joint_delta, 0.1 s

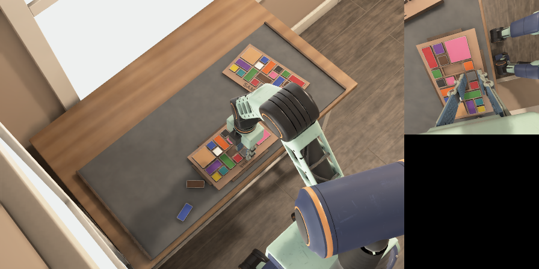R joints -15 23 -22 132 19 28 68, 378 -24 41, 0 0 -100, -100 0 0, 32. Torso joints 324. Base. Camera -90 438 1547, 36 -24 -90, -66 -75 -7

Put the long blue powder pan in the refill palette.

R489489492500491510512500 B500500500
